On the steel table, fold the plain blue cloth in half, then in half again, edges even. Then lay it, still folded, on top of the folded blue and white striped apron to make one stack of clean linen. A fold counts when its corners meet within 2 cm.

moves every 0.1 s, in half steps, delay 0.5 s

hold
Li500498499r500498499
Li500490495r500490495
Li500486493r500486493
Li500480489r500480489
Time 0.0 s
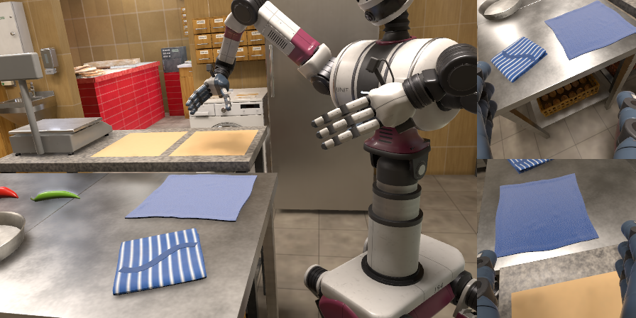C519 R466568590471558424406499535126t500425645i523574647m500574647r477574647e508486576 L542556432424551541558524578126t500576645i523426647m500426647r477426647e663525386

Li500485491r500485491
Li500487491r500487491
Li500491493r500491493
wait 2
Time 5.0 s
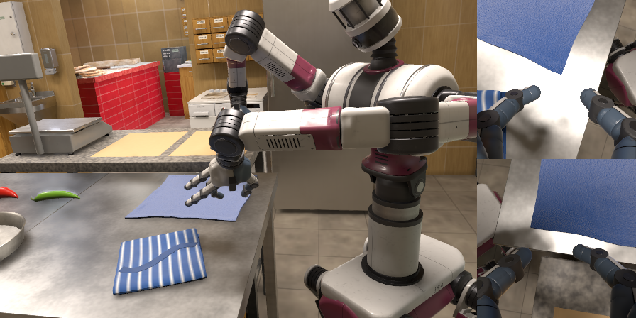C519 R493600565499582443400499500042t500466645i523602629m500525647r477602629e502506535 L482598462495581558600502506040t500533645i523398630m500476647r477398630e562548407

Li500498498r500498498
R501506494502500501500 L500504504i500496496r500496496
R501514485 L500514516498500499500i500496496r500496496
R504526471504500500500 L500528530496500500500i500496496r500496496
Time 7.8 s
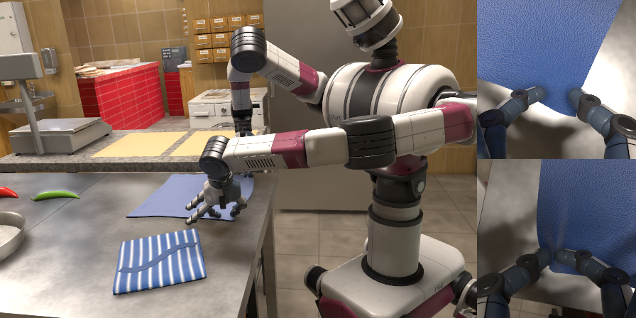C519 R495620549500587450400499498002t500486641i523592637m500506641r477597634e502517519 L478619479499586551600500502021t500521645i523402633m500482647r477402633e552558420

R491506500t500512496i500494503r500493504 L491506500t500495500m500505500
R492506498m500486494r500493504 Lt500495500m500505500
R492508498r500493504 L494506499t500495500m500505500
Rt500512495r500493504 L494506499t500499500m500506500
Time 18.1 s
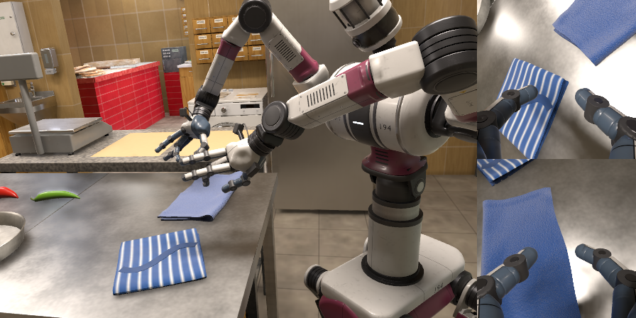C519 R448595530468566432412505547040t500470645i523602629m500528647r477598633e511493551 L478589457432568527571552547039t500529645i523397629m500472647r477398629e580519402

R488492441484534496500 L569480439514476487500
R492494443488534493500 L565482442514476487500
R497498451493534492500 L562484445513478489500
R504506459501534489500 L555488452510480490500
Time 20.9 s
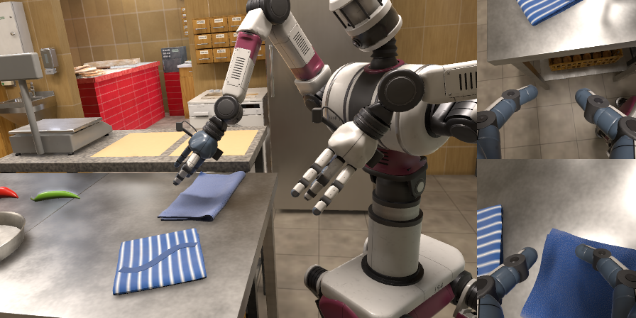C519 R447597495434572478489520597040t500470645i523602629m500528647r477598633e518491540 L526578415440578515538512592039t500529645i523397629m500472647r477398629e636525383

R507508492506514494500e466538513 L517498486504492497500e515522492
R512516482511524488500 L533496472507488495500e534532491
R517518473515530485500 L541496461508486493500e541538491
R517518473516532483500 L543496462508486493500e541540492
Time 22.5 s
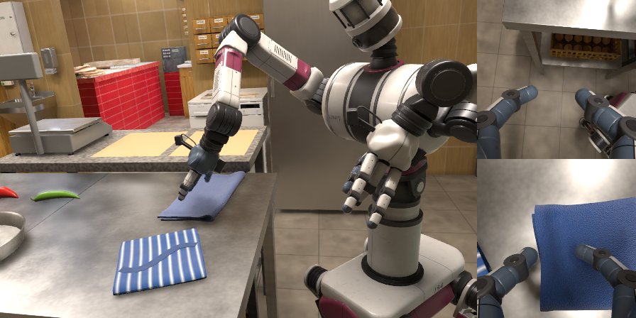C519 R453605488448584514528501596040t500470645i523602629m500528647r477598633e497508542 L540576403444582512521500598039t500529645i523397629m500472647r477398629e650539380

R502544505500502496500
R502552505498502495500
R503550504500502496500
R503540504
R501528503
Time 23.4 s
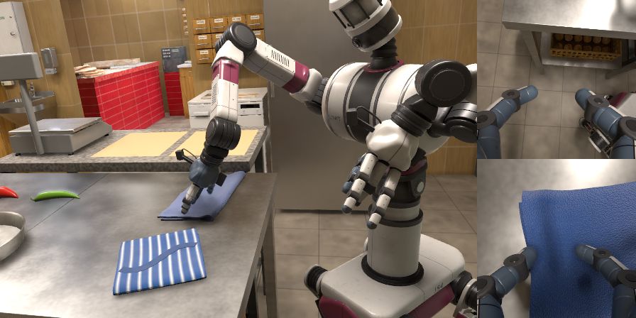C519 R453616489452586515529500596040t500470645i523602629m500528647r477598633e494514540 L540576403444582512521500598039t500529645i523397629m500472647r477398629e650538380

R502504505t500505500
R501504507t500504500m500495500
R501504507t500504500m500495500
R502504505t500504500m500495500
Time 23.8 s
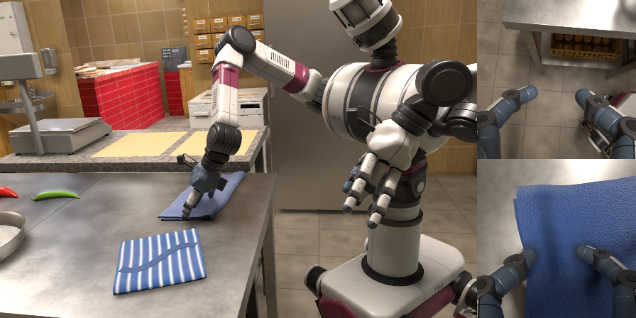C519 R453619489452586515530500596040t500470645i523602629m500527646r477598633e493515539 L540576403444582512521500598039t500529645i523397629m500472647r477398629e650538380

R502504505t500504500m500495500
R501504507t500504500m500495500
R501506507t500504500m500495500
R501506507t500504500m500495500
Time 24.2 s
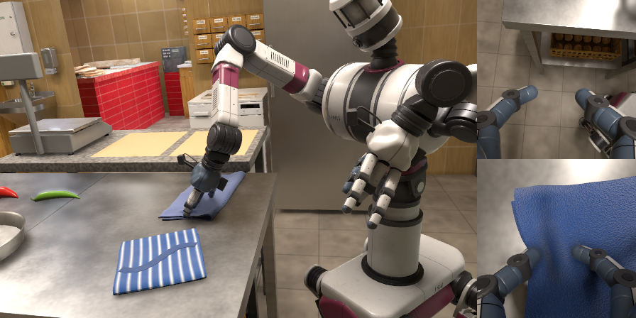C519 R454619490452586515529500596031t500475645i523602629m500523646r477598633e493515539 L540576403444582512521500598039t500529645i523397629m500472647r477398629e650538380

R501504507t500504500m500495500
R501504507t500504500m500495500
R501506507t500504500m500495500
R502506505t500504500m500495500
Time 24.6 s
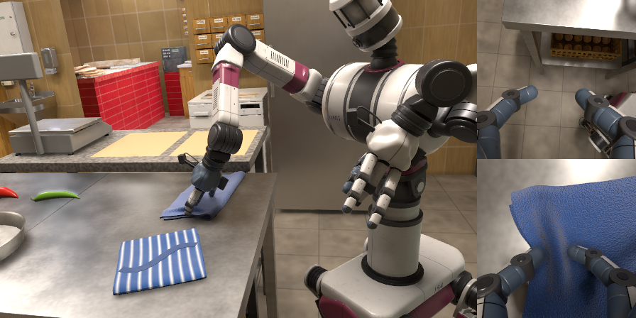C519 R454619491452586515529500596023t500478644i523602629m500518647r477598633e493515540 L540576403444582512521500598039t500529645i523397629m500472647r477398629e650538380

R502504505t500504500m500495500
Rt500504500m500495500
R500506504t500504500m500494500
Rt500501500m500494500
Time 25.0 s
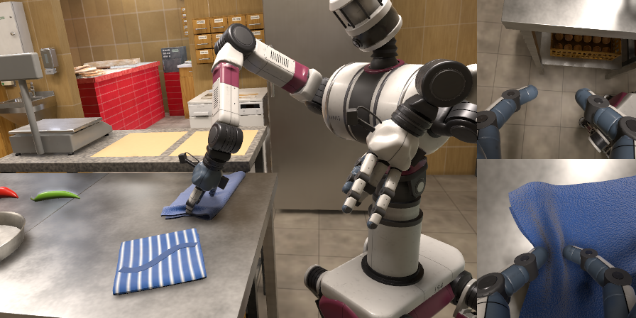C519 R454619492452586515529500596014t500482644i523602629m500514647r477598633e493514541 L540576403444582512521500598039t500529645i523397629m500472647r477398629e650538380

R499506502t500505498i500500501m500493497
Rt500512496i500498502m500484492r500501499
R498498499501500498500t500518493i500494505m500476487r500498501
R498484495t500518493i500494505m500475487r500495504
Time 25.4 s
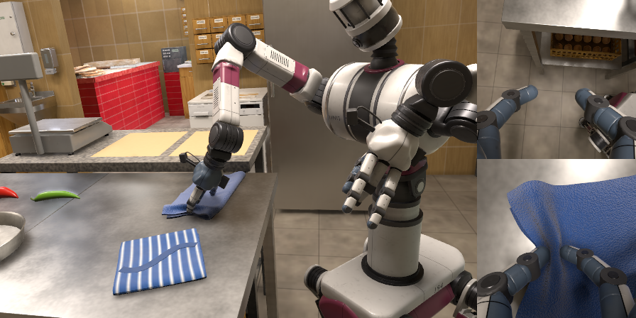C519 R455619493452586515529500596009t500484645i523602629m500511647r477598633e493514541 L540576403444582512521500598039t500529645i523397629m500472647r477398629e650538380

R495462488504500497500i500494505r500495504
R493438483506500497500t500517492i500494505r500496502
R493424478508500498500i500493505r500498502
R493418478510500499500i500493504r500498501 L500502500
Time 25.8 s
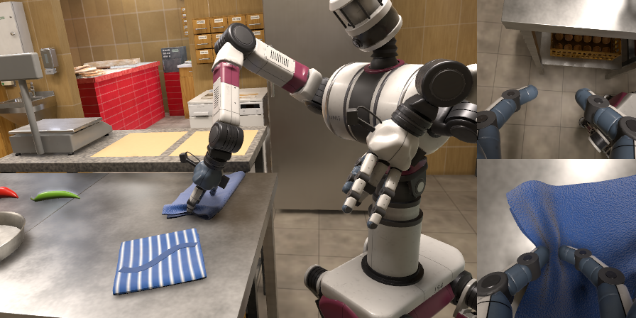C519 R455618493452586515530499596006t500485645i523601631m500508646r477597634e493514542 L540576403444582512521500598039t500529645i523397629m500472647r477398629e650538380

R494418477510500499500i500493504r500494503
R493418476508500498500i500493504r500495503
R494428481508500498500i500493504r500495503
R497446489508500498500i500493504r500495503
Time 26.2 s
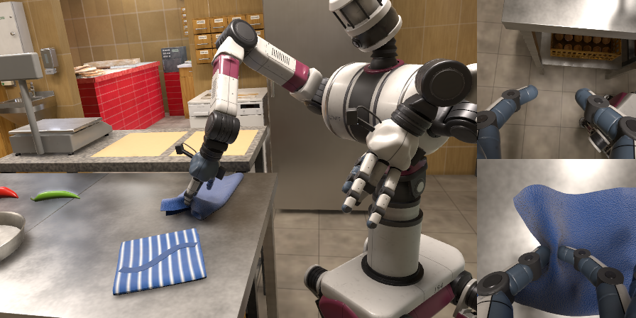C519 R454607490454587519530495595005t500485645i523593637m500508646r477590639e496510542 L540576403444582512521500598039t500529645i523397629m500472647r477398629e650538380

R502482505505500498500i500493503r500496502
R506526526503500499500r500498501
R513556548r500499500
R517564561i500499501r500499500
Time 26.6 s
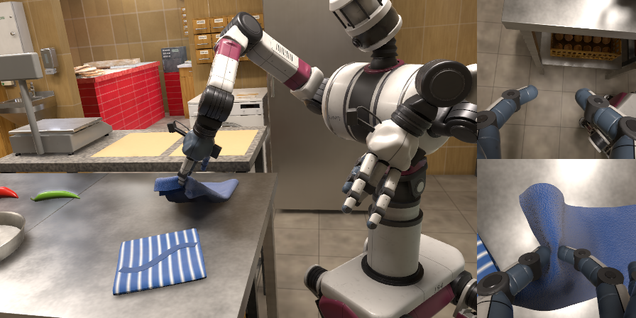C519 R453592486455586523529490595005t500485645i523586641m500508646r477585642e499507541 L540576403444582512521500598039t500529645i523397629m500472647r477398629e650538380

R519552558r500498500
R516536547r500497501
R510522528
R502510513
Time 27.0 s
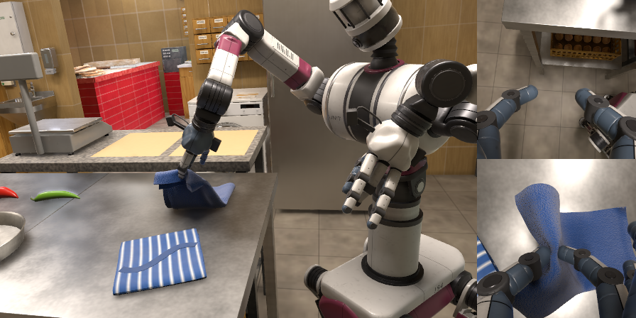C519 R453591489456586526529486595005t500486645i523578645m500508646r477581644e500506541 L540576403444582512521500598039t500529645i523397629m500472647r477398629e650538380

hold
R500500500
hold
hold
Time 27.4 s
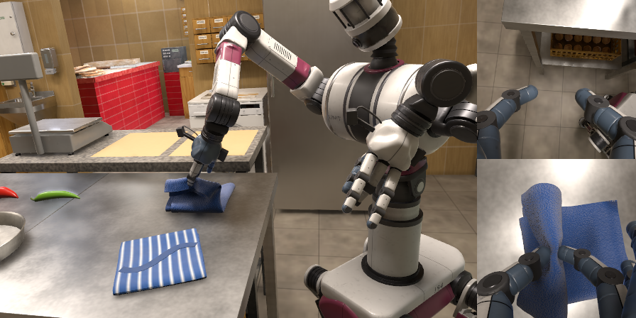C519 R457601500456586526529486595005t500486645i523578645m500508646r477579645e498506548 L540576403444582512521500598039t500529645i523397629m500472647r477398629e650538380

hold
hold
hold
hold
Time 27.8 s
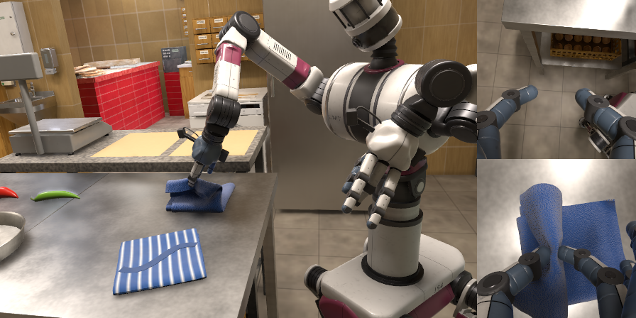C519 R457602501456586526529486595005t500486645i523578645m500508646r477578645e498506549 L540576403444582512521500598039t500529645i523397629m500472647r477398629e650538380

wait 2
R504506514500496500500
R508514532500494500500
R513522548500494500500
R515528553501492498500
R514530546
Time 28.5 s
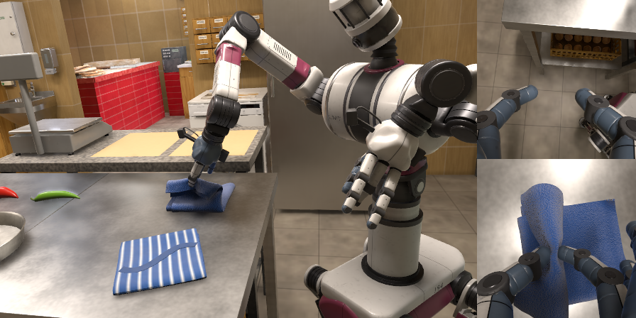C519 R457602501456586526529486595005t500486645i523578645m500508646r477578645e498506549 L540576403444582512521500598039t500529645i523397629m500472647r477398629e650538380

R510532537500496500500
R506530526
R505526516t500516493m500477488
R502516508t500510495i500507497m500485492r500506497
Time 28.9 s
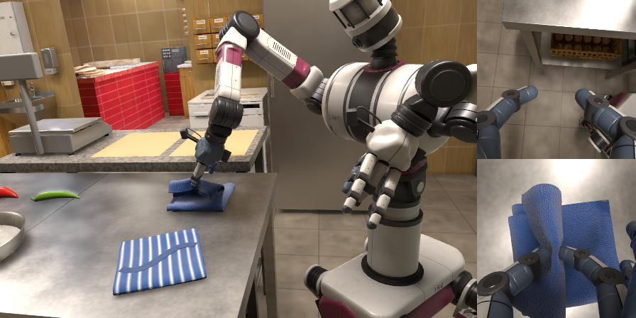C519 R458604506455586525526486596005t500486645i523578645m500508646r477578645e497505553 L540576403444582512521500598039t500529645i523397629m500472647r477398629e650538380

R502506505t500499498i500514492m500501498r500514492
R500498504t500492500i500523485m500513500r500522486
R500498504t500491500i500517488m500514500r500517489
R500498504t500491501i500512491m500514501r500512491
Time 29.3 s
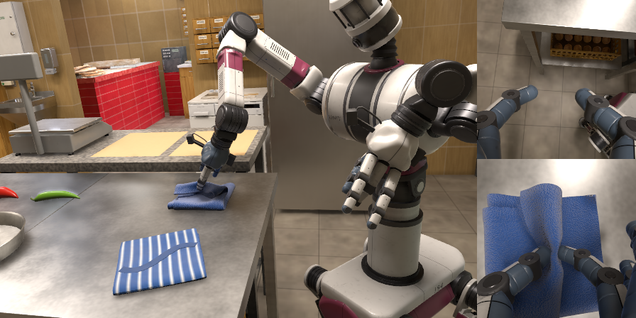C519 R461611514454586523523486596005t500486645i523578645m500508646r477578645e496506558 L540576403444582512521500598039t500529645i523397629m500472647r477398629e650538380

R502498505t500495500m500506500r500506495
R504498509503500499500t500498500
R507498513505500498500m500499500
R510498519509500496500t500501500
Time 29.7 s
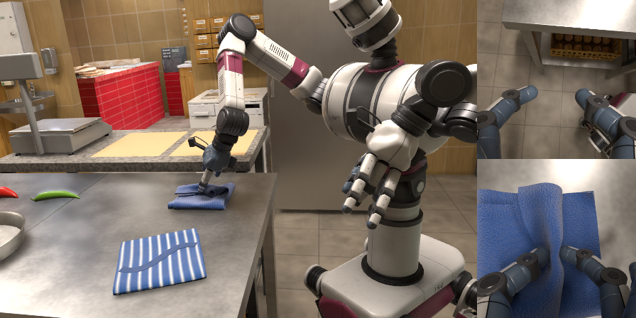C519 R461612516454586523523486596015t500482644i523595635m500514646r477594636e496507559 L540576403444582512521500598039t500529645i523397629m500472647r477398629e650538380

R514496525510500494500
R514496528513500493500
R514496528513500493500
R515498526513502493500
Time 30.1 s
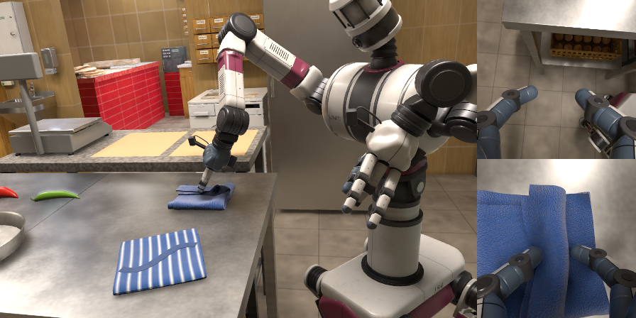C519 R461612517454586524523486596030t500476645i523603629m500523646r477602629e496506559 L540576403444582512521500598039t500529645i523397629m500472647r477398629e650538380

R516498529513502493500
R517498532513502493500
R516498534513502493500
R513498530510502494500
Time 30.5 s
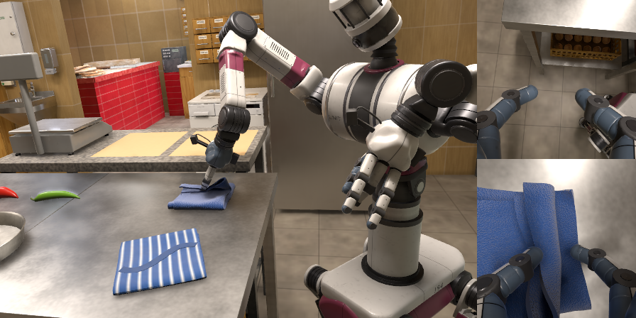C519 R464611522457585530522478595029t500476645i523603629m500522646r477602629e497505560 L540576403444582512521500598039t500529645i523397629m500472647r477398629e650538380

R507494522504500497500t500495500m500504500
R493482508490498506500t500492500m500508500
R481472492477498513500
R476466478471498516500
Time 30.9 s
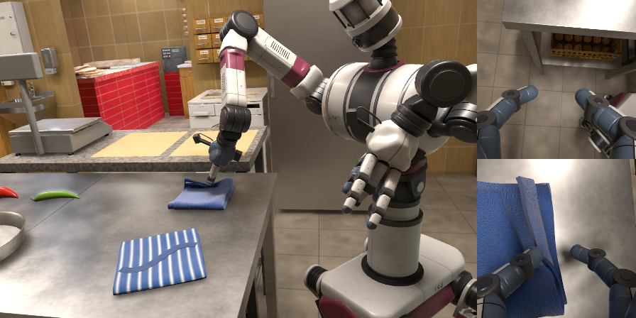C519 R467611528462584537522469593028t500477645i523603629m500522646r477602629e497505561 L540576403444582512521500598039t500529645i523397629m500472647r477398629e650538380

R475464466471498516500
R475462441473498513500
R478460422478500511500
R482466424484500509500
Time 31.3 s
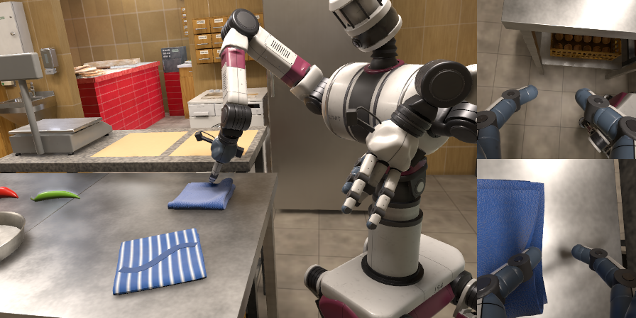C519 R468609532462584539521467592035t500473645i523603629m500525646r477602629e499503565 L540576403444582512521500598039t500529645i523397629m500472647r477398629e650538380

R486474438487500507500
R492484464491500504500
hold
hold
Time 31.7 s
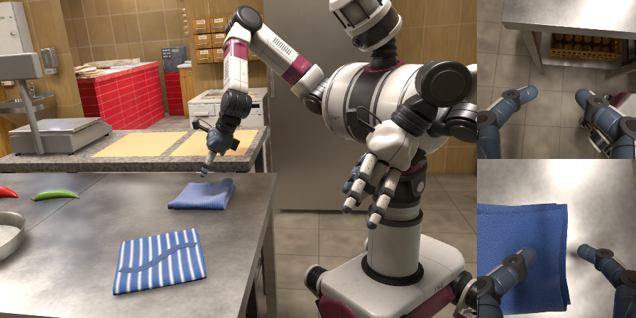C519 R463602525453586521522489597044t500469645i523603629m500530646r477602629e502501573 L540576403444582512521500598039t500529645i523397629m500472647r477398629e650538380

hold
R498510492502500501500
R498522478506500501500
R498536462510500503500
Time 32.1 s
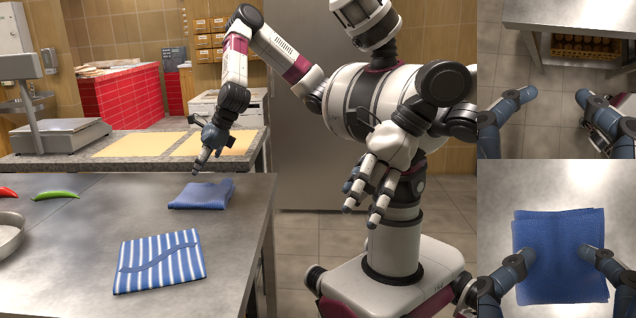C519 R460596512449585513523499597044t500469645i523603629m500530646r477602629e502500568 L540576403444582512521500598039t500529645i523397629m500472647r477398629e650538380

R496546452513500505500
R496552448513502505500
R496552452512502504500
R497548467508500502500
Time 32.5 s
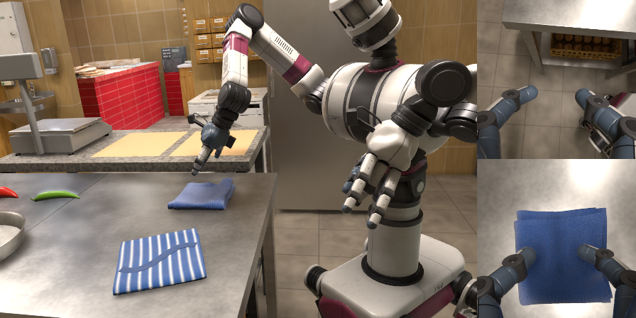C519 R460596511448585513523499597044t500469645i523603629m500530646r477602629e502500567 L540576403444582512521500598039t500529645i523397629m500472647r477398629e650538380

R501542482504500502500
R501540494502500501500
R499536497
R500530500
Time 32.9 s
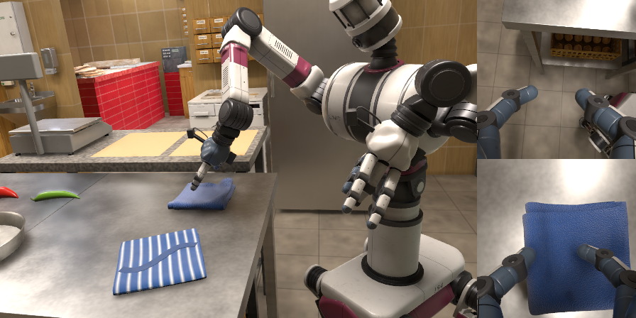C519 R459607501446582522524491596044t500469645i523603629m500530646r477602629e498506544 L540576403444582512521500598039t500529645i523397629m500472647r477398629e650538380

R499520502
hold
Rt500504500m500496500
R501504503
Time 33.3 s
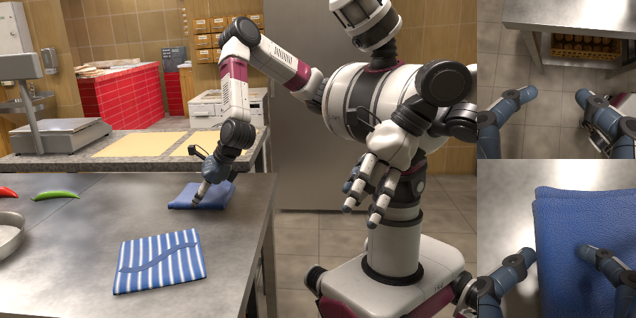C519 R459616498446580525525487596044t500469645i523603629m500530646r477602629e496512537 L540576403444582512521500598039t500529645i523397629m500472647r477398629e650538380

R502504505t500505500
R501504507t500505500m500496500
R501504507t500505500m500496500
R501502507t500504500m500496500
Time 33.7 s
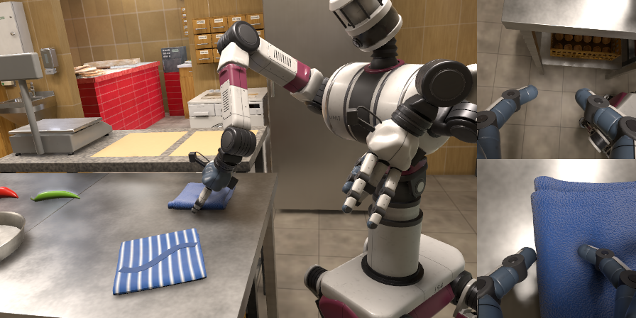C519 R459618498445580524525488596044t500469645i523603629m500530646r477602629e496513536 L540576403444582512521500598039t500529645i523397629m500472647r477398629e650538380

R502502508t500504500
R502502508t500504500m500497501
R501502507t500504500m500497501
R501502507t500504500m500497501
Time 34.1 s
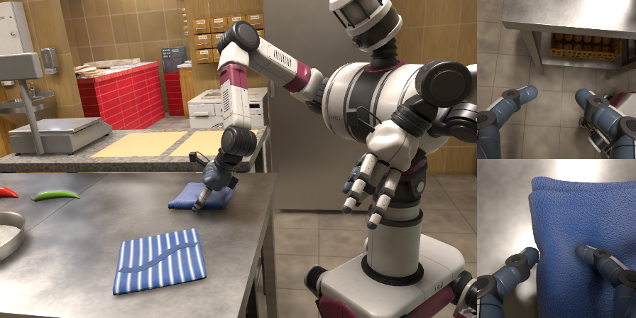C519 R459619498445580524525488596036t500474645i523603629m500527646r477602629e496513537 L540576403444582512521500598039t500529645i523397629m500472647r477398629e650538380

R501502507t500505500m500497501
R501502507m500496501
R501502507t500505500m500496501
Rt500505500m500496500
